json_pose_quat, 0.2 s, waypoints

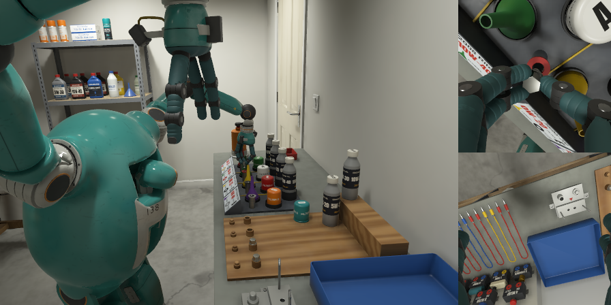R 388 -327 492, 0 0 -100, 0 100 0, 126, tips 0 -75 146, 12 74 147, -12 74 147. L 291 612 110, -9 5 -99, 88 -46 -10, 7, tips 0 13 145, 12 -11 146, -12 -13 146. Base. Camera 534 -736 572, -22 93 -29, 98 22 -4
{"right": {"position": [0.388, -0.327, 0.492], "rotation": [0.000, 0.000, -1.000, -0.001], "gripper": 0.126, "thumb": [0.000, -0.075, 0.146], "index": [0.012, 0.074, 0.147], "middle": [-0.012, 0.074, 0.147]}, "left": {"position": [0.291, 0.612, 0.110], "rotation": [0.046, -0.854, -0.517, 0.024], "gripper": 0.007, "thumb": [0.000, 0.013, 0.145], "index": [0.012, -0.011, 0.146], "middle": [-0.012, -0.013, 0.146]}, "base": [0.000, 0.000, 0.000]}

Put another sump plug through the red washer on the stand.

{"right": {"position": [0.388, -0.327, 0.493]}, "left": {"position": [0.293, 0.610, 0.107], "rotation": [0.055, -0.854, -0.517, 0.026], "gripper": 0.000, "thumb": [0.000, 0.005, 0.142], "index": [0.012, -0.006, 0.144], "middle": [-0.012, -0.006, 0.144]}}
